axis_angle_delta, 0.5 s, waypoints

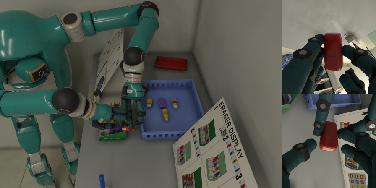R 526 252 200, 0 69 -72, 43 65 62, 36, tips 0 -27 146, 12 26 146, -12 26 146. L 512 288 175, 51 -28 -81, 83 39 39, 23, tips 0 27 144, 12 -15 157, -12 -13 157. Base. Camera 1104 35 862, -68 34 -65, 43 90 2

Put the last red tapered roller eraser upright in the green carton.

right position: 0.0 1.0 -1.0; rotation: -0.17 -0.99 -0.01 0.5; thumb: 0.0 0.0 0.0; index: 0.0 0.0 0.0; middle: 0.0 0.0 0.0
left position: 0.0 0.1 0.0; rotation: -0.17 -0.61 -0.77 0.1; gripper: 0.9; thumb: 0.0 -0.3 0.0; index: 0.0 0.2 0.0; middle: 0.0 0.4 0.0
base: 0.0 0.0 0.0
